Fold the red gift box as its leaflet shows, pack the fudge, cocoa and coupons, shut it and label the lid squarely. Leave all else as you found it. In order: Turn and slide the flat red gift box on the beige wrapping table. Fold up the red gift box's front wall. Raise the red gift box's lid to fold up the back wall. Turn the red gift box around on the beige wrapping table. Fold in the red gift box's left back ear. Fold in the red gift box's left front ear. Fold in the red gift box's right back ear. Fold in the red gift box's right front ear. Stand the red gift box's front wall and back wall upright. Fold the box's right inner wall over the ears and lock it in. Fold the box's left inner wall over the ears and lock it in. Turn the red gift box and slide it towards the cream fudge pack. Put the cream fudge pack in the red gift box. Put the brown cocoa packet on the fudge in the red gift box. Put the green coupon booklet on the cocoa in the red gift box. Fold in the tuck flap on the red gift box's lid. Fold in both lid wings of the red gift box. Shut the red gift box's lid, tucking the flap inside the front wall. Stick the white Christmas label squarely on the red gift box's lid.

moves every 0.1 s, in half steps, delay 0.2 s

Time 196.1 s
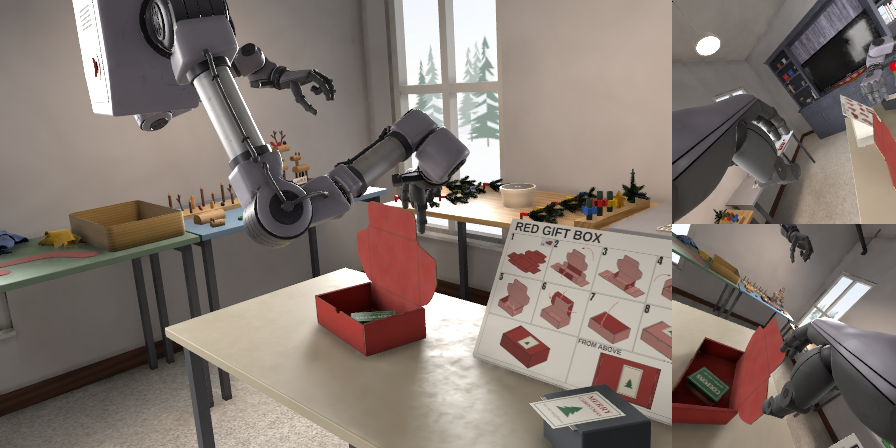C514 R533578576496593538487462592074t515502624i525591626m505591626r489540566l473538559e471556498 L487524698552581472428559538045t515483624i523423625m505423625r489460566l473463559e372519694

hold
Lt503499501i500497501
Lt525487500i502484500m500490502r500501505l500500501
Lt547465488i504463493m500467502r500494530l500501512
Lt548444471i506446478m500444491r497455553l496479539
Lt523435457i505456477m500443480r493411535l487436538
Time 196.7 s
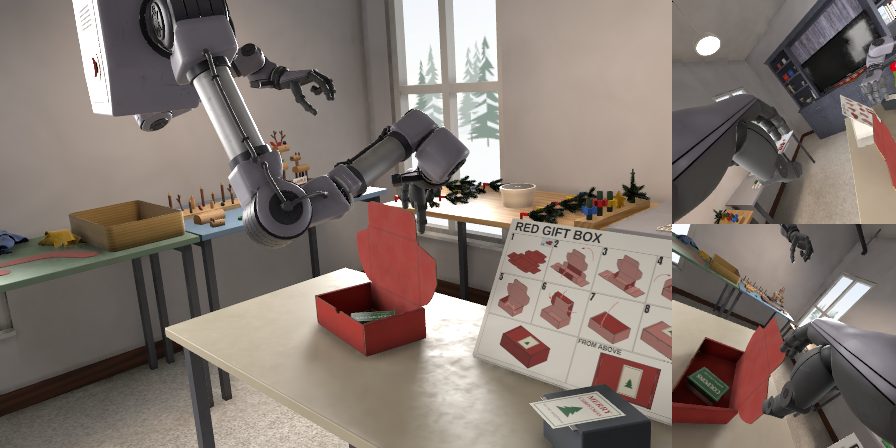C514 R533578576496593538487462592074t515502624i525591626m505591626r489540566l473538559e471556498 L487524697552581472428559538047t532477625i524412626m505416627r489461570l473463560e372519693

Lt493446461i503474481r492408501l483419511
Lt482468478i501490490l488443490
Lt492491495i500499498m500493493
Lt496502505i499507507m500517511r500499499l499494494
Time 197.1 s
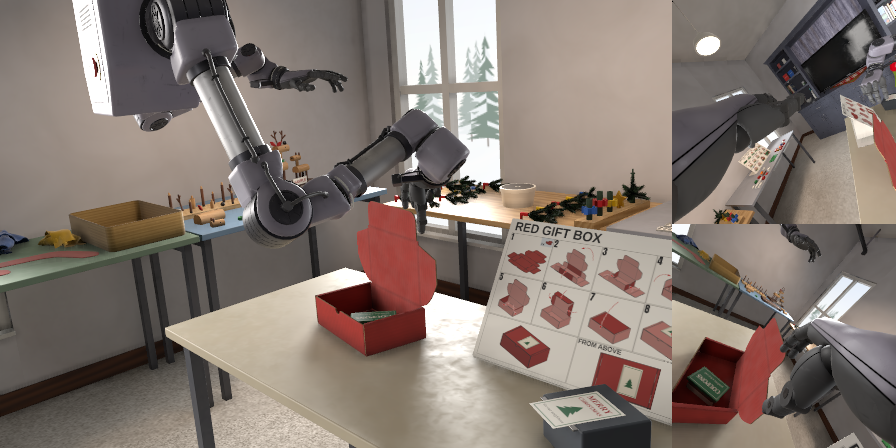C514 R533578576496593538487462592074t515502624i525591626m505591626r489540566l473538559e471556498 L487524697552581472428559538031t565403578i530360601m505354609r481369610l459392598e372519693

Lt493511513i498514513m500573516r504544518l503514509
Lt484516516i497525518m500604481r508591500l513559509
Lt478518512i498519513m500580444r507592454l516580478
Lt482513506i499512506m500534448r503552439l512559456
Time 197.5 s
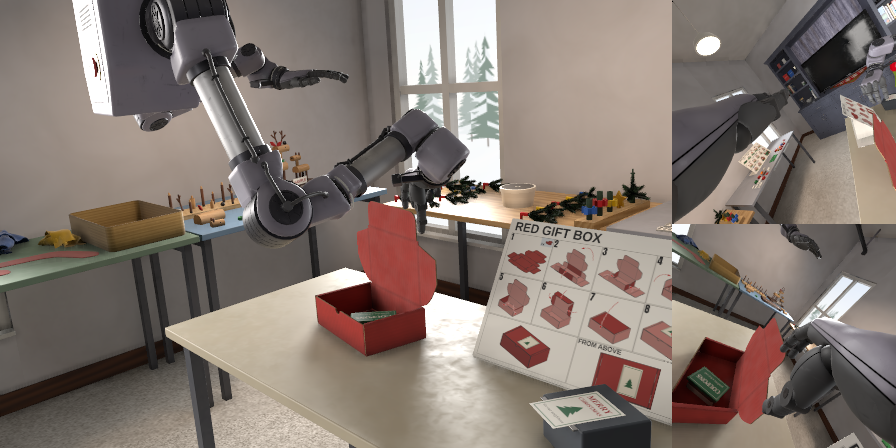C514 R533578576496593538487462592074t515502624i525591626m505591626r489540566l473538559e471556498 L487524697552581472428559538004t554405585i529370610m505403626r483389618l459392597e372519693

Lt491506502i499508503m500505476l503520458
Lt497504501m500500493l500501481
Lt498502501m500499495r500499496
Rt503502500i500503500m500501500 Lm500499496l500500498
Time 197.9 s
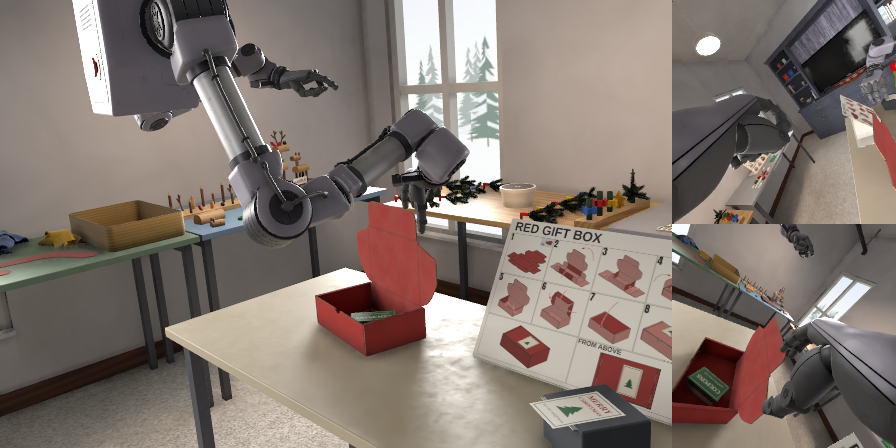C514 R533578576496593538487462592074t515502624i525591626m505591626r489540566l473538559e471556498 L487524697552581472428559538000t534420594i527388620m505461569r489463561l473464558e372519693

Rt529518500i501511498m500510500r500499505l500500501 Lr500500499
Rt552543489i503532488m500526499r500506530l500499512
Rt551567470i505542479m500548486r497544553l496521539
Rt520576455i504533479m500548478r492596530l487564538
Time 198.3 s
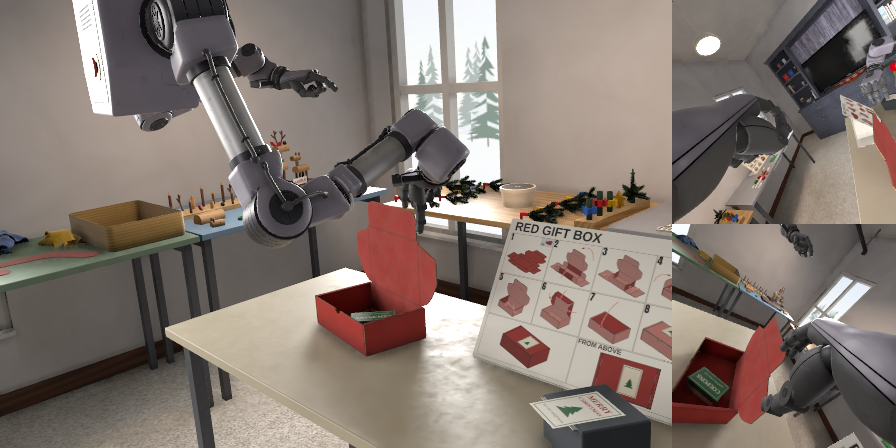C514 R533578576496593538487462592073t524507625i525595625m505594626r489540567l473538559e471556498 L487524697552581472428559538000t533422595i526390621m505460564r489462558l473464555e372519693

Rt490560462i502517485m500528484r491596497l483580512
Rt482532479i501506493m500511491l488557490
Rt489511494m500504496r499511492
Rt493500504i500498501m500482512r501492506l499506494
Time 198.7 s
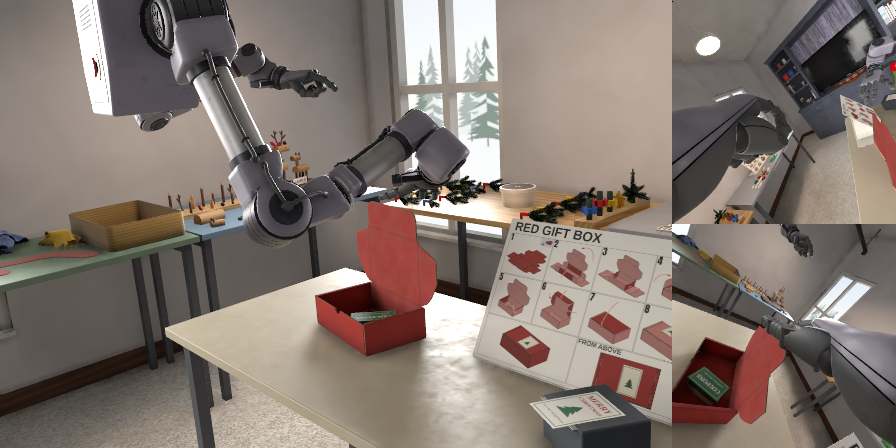C514 R533578576496593538487462592032t567596579i529637604m505649607r481636606l459607598e471556498 L487524697552581472428559538000t533422595i526390621m505460564r489463558l473464555e372519693

Rt492492511i499490509m500426518r505453521l503486508
Rt486485515i498478515m500395482r508410498l513441510
Rt479480515m500419445r507412457l516421479
Rt481486507i499487507m500466447r503450441l512441457
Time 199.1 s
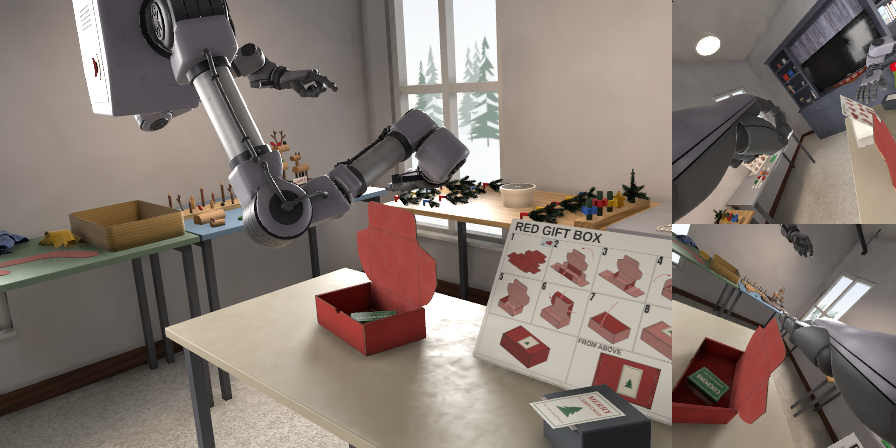C514 R533578576496593538487462592003t555596584i529630611m505598626r484609619l459607597e471556498 L487524697552581472428559538000t533422595i526390621m505460564r489463558l473464555e372519693

Ri499493503m500495476r500488462l503480459
Rt496496502m500500493r500499488l500498483
Rt499498502i500497501m500501495r500500494l500500495
R494504501506504499500l500500496 L499520492500496500500
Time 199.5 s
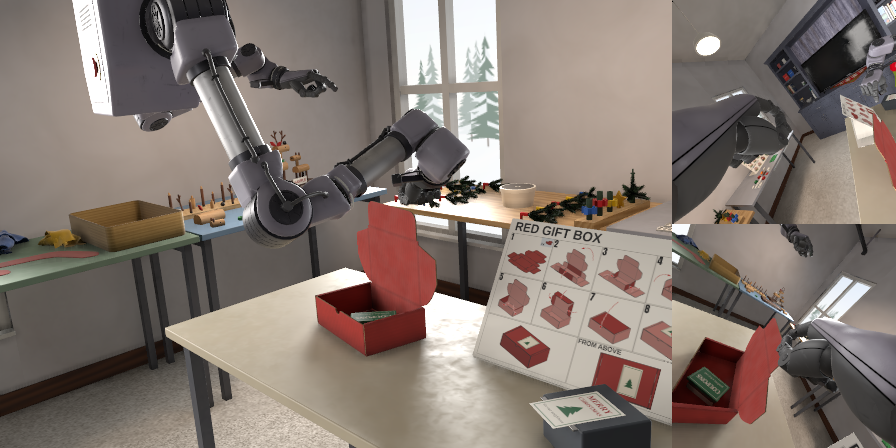C514 R533578576496593538487462592000t534580594i527612621m505539569r489537563l473536559e471556498 L487524697552581472428559538000t533422595i526390621m505460564r489463558l473464555e372519693

R484510504516514498500t499500499r500501497 L499562476499490496500
R473516506524522495500m500500499 L495598462499484494500
R469516506527526494500 L494612458499482494500
R471514508529524494500 L497608460499482494500
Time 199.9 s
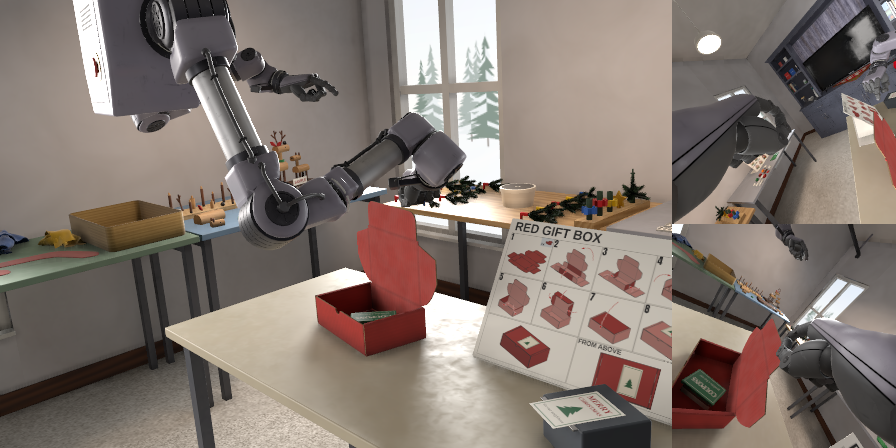C514 R531579577500590545492456589000t533578595i526610621m505540564r489537559l473536554e464556493 L487533694554580475428560534000t533422595i526390621m505460564r489463558l473464555e367523689

R473516508529526494500 L499610460499482494500
R471518506527526494500 L496610458499482496500
R469518508527526494500 L495610460499482496500
R471516510529524494500 L497610460499482494500
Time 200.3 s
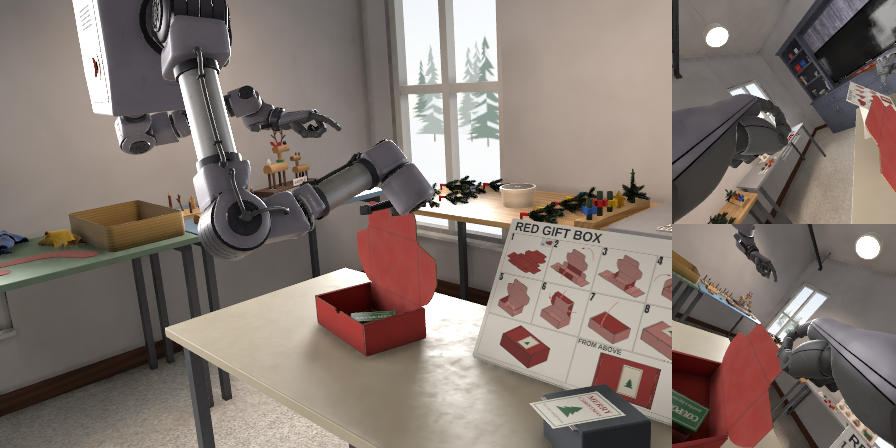C514 R526582579513579561506438579000t533578595i526610621m505540564r489538559l473536554e450557488 L486556686561577481426563524000t533422595i526390621m505460564r489463558l473464555e363539674

R471516510529524494500 L497606460499482494500
R471518510529524494500 L496610458499482496500
R469518510527524494500 L494610458499482496500
R473518512527524494500 L497608460499482494500
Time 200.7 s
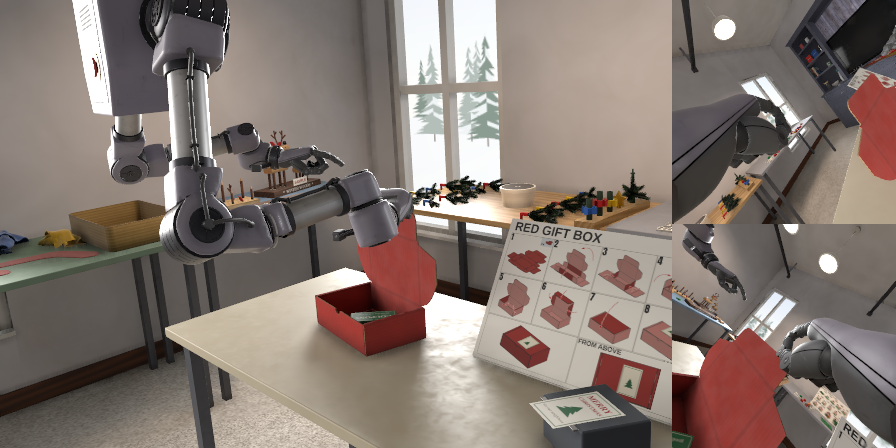C514 R520585581528564572516423562000t533578595i526610621m505540564r489538559l473536554e438557487 L486579678566575489427566514000t533422595i526390621m505460564r489463558l473464555e363553653

R476516515527524494500 L499608460499482494500
R491514521524520495500 L501608462499482496500
R517512534516514498500 L505600465499484496500
R545510550510508499500 L523588473500488498500
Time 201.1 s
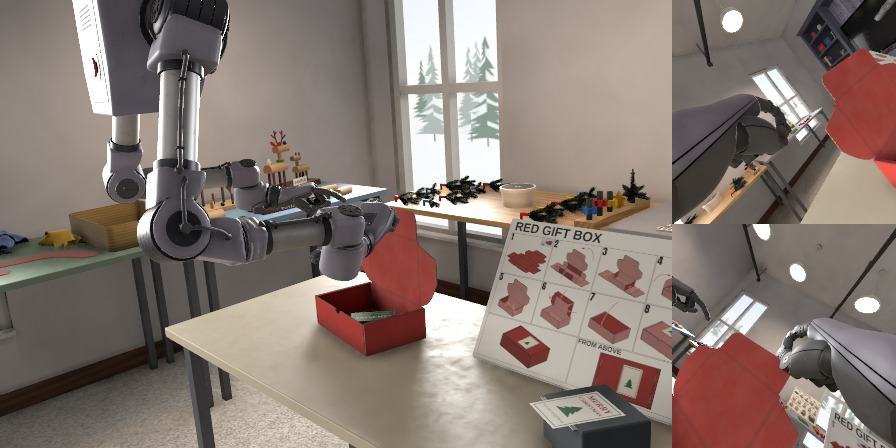C514 R515588584542549576521413545000t533578595i526610621m505540564r489538559l473536554e432557490 L485599670569572497428569505000t533422595i526390621m505460564r489463558l473464555e366558640

R565510566 L544572482500494498500
R571514563 L551550489500498498500
R557518551500500500500 L530524498
R526524527 L504508499500500502500
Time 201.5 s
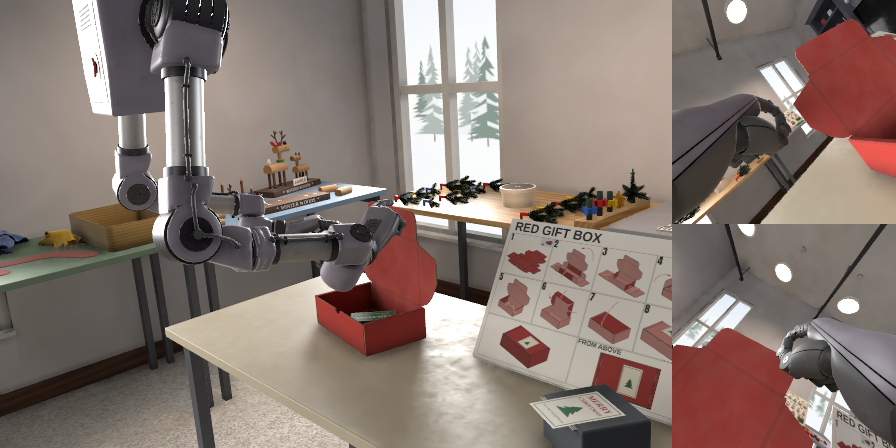C514 R525591595549542576523409536000t533578595i526610621m505540564r489538559l473536554e440562507 L491620664571570503430571497000t533422595i526390621m505460564r489463558l473464555e379562633

R495528505 L494502499
R474526487
R461524477
R450536472
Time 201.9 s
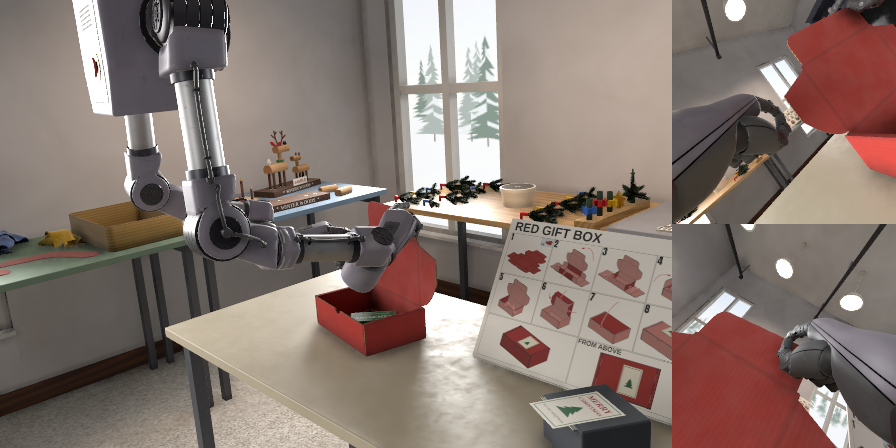C514 R529596600549542577523409535000t533578595i527611621m505540564r489538559l473536554e443563510 L493622664571571503430571497000t533422595i526390621m505460564r489463558l473464555e381562633

R446556471
R456576476i499493504
R474594485i498485508
R494600497i497476514
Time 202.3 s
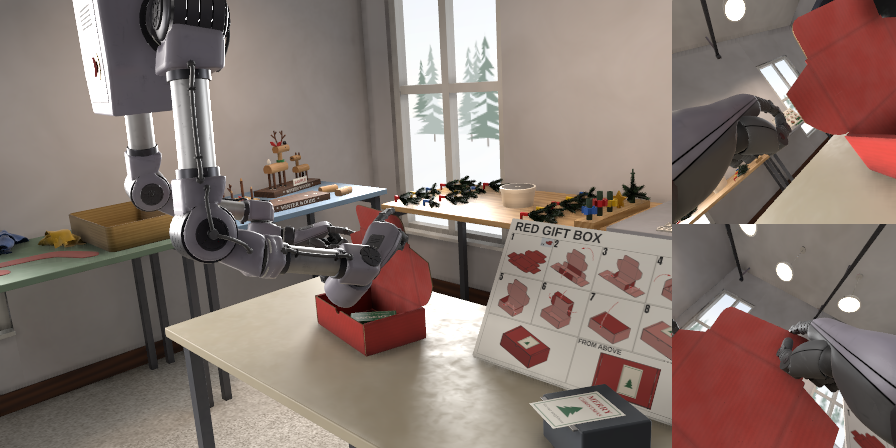C514 R520602595549540577522408534000t533578595i529630610m505540564r489538559l473536554e439563508 L493621664571571503429571497000t533422595i526390621m505460564r489463558l473464555e381562633

R517582510i498479510
R519546504i498484507
R491496475494500503500i498485506
R465472438491500505500i498485505
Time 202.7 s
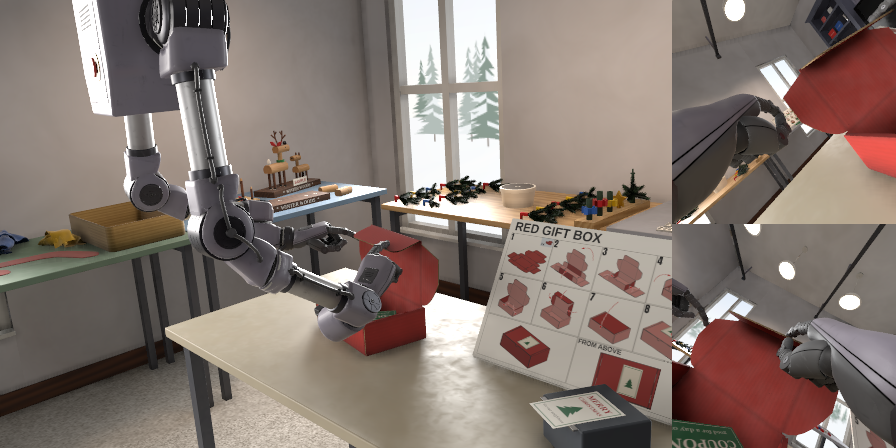C514 R519619595549541577522409534000t533578595i527616619m505540564r489538559l473536554e450563515 L493622664571571503429571497000t533422595i526390621m505460564r489463558l473464555e380562633

R467480408487500508500i499487504
R495492400485502510500
R523500402484506512500i499493502
R544502407482508513500i501507498
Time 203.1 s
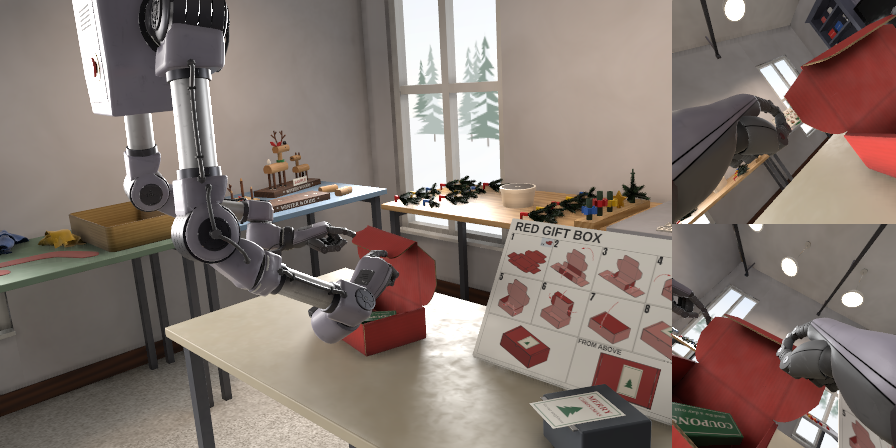C514 R514616581547548574526412541000t533578595i525600624m505540564r489538559l473536554e439560498 L493622664571571503429571497000t533422595i526390621m505460564r489463558l473464555e380562633

R557504418482510513500i501510497
R570506434482510513500i501510497
R576510467483508510500i501506498
R580514507487504508500
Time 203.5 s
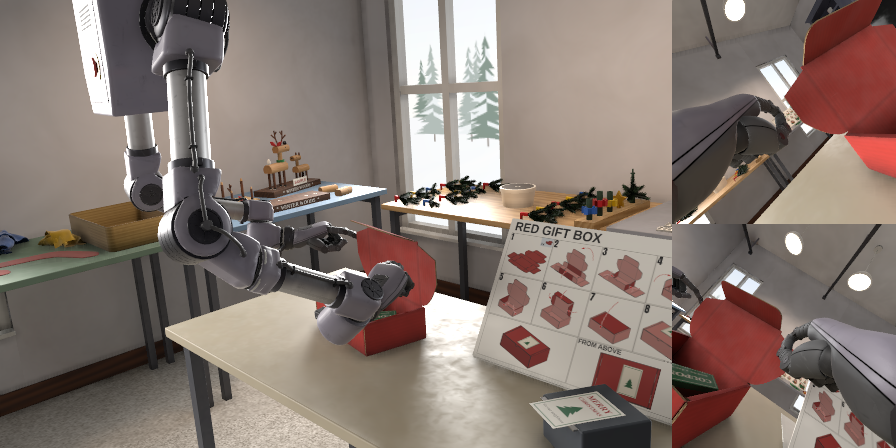C514 R524617562546562564537421550000t533578595i526605623m505540564r489538559l473536554e444556485 L493621664571571503429571497000t533422595i526390621m505460564r489463558l473464555e380562633

R582520541489502508500i500502499
R569518549493502505500
R536510529496502503500
hold
